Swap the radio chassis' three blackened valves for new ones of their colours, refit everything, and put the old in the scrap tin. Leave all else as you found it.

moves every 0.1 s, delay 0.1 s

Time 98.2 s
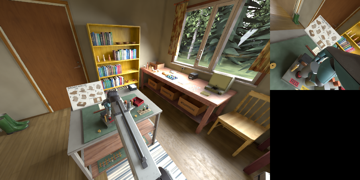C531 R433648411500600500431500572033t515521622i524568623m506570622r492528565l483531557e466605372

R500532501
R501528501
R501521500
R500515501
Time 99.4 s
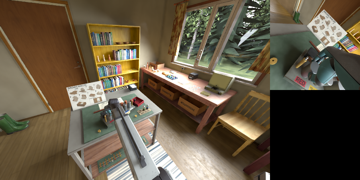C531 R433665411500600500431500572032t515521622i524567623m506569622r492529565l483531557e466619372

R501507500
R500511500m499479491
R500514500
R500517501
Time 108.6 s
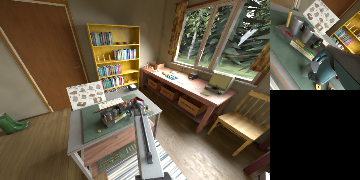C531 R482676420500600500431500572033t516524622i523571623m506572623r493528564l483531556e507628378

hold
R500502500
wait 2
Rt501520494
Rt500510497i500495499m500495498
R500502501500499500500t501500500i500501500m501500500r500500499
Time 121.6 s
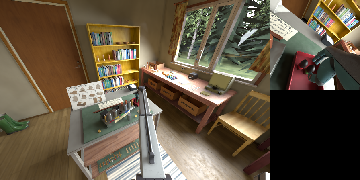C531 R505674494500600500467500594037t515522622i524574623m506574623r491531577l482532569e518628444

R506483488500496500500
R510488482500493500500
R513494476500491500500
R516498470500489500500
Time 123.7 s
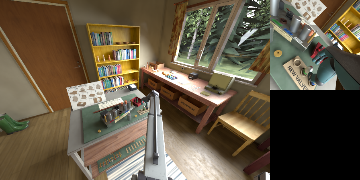C531 R525674455500600500430500572037t515522622i524574623m506574623r491532578l482532570e543627413

R500515500i500492500
R499508500t499504500i500492499m500494500
R499504500t499504500i500492499m500494500
Rt500504500m500494500
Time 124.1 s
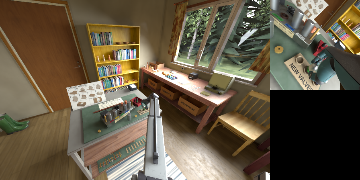C531 R525680455500600500430500572025t515526622i524565623m506568623r491532578l482532570e543632413

Rt500504500m500494500
Rt500501500i499501500m500499500
Rt501507498i499498499m500497498r500499499
Rt502514496i499495499m500494497r500499496l501499496
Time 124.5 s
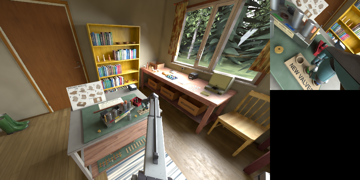C531 R525681455500600500430500572019t515527622i524561623m506563624r491532578l482532570e543632413

Rt501512496l502499496
Ri499494499r500499496
Rr500499496l502500496
Rr500499496l501499496
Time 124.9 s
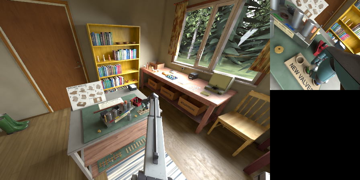C531 R525681455500600500430500572017t515529622i524560622m507563623r491531575l483531566e543632413

Rt501512497r500499496l501499496
Rm499493498r500499496l500499496
Rt501512496m499493497r500499496l501500496
R499497501t501513496r500499496
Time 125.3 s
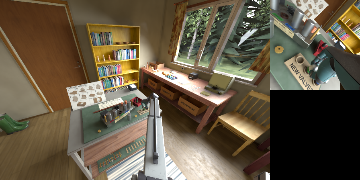C531 R525681455500600500430500572017t515529622i524560622m506563623r492529570l483530561e543632413

R499491500r500499496l500500498
R500485500r500500496l500501498
R499480500t501514495i499494498m500493497r500500496
R497477500
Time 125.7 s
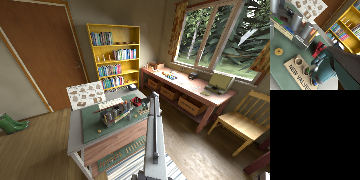C531 R525675455500600500430500572017t515529622i524560622m506563623r492528566l483531557e543629413

R495476499r500500497
R492476499m500492497
R488478497
R484480496t501515496
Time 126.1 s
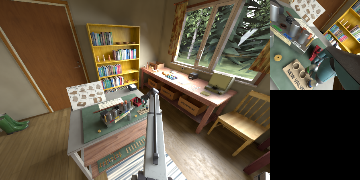C531 R522664454500600500430500572017t515530622i524560622m506563623r492528564l483531556e541620412

R481482495t501515495i499493499m499491497
R478484494
R475485493
R473487492
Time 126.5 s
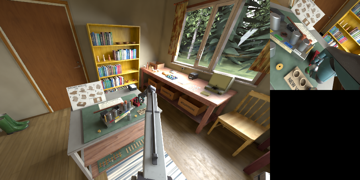C531 R514656452500600500430500572016t515530622i524559622m506563623r492528564l483531556e534612410

R470489491
R465490490
R461491489
R457492487
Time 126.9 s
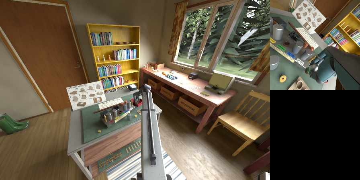C531 R500651447500600500430500572016t514530622i524559622m506563623r492528564l483531556e523607406

R453493486
R451493486
R451493486
R452493485
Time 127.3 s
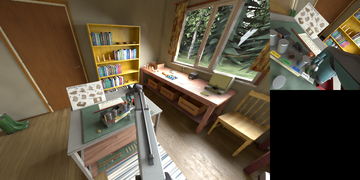C531 R480647441500600500430500572016t514530622i524559622m506563623r492528564l483531556e506604400

R454494486
R459497488
R467500491
R480505494
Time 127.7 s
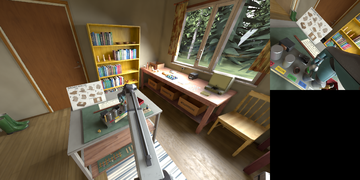C531 R461644435500600500430500572016t514530622i524559622m506563623r492528564l483531556e490602395

R491509497
R497508500
hold
hold
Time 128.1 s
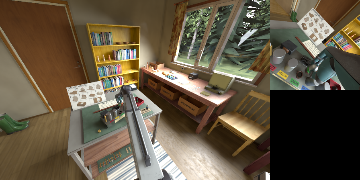C531 R457647434500600500430500572016t514530622i524559622m506563623r492528564l483531556e485604393

hold
hold
hold
R501502501
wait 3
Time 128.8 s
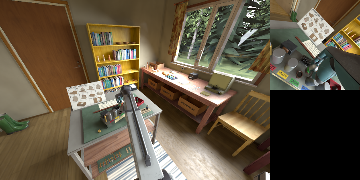C531 R457647434500600500430500572016t514530622i524559622m506563623r492528564l483531556e486604393

R500506501
R500513501
R500524500
R499532500
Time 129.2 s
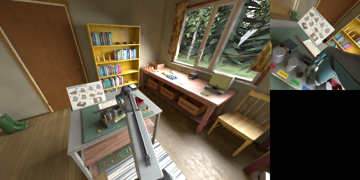C531 R457650434500600500430500572016t514530622i524559622m506563623r492528564l483531556e486606393

R499535500
R500532500
R500525500
R500518500
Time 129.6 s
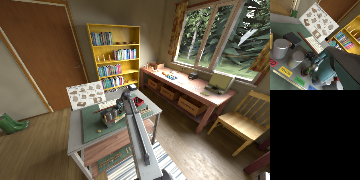C531 R457664434500600500430500572016t514530622i524559622m506563623r492528564l483531556e486617393

R500512500
R500509501
R500506501
hold
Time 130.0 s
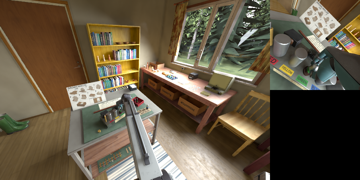C531 R457669434500600500430500572016t514530622i524559622m506563623r492528564l483531556e486622393

hold
hold
R500503500t503524491i498489497m500487494r500501499l500500502
R500504500t504529487i497487495m500484492
R500505501t504531486i497485495m499482492l501500501
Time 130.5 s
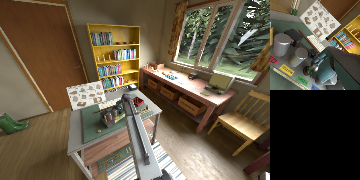C531 R457669434500600500430500572016t514530622i524558622m506562623r492529564l483531556e486622393

R500506501
R500509500
R500512500
R500515501
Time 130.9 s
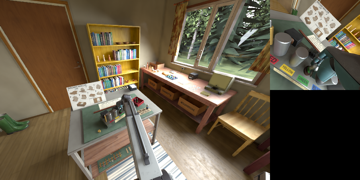C531 R457670434500600500430499572015t514531621i524558622m504562623r492529564l483531557e485623393

R501516501
R501514500
hold
R501510501
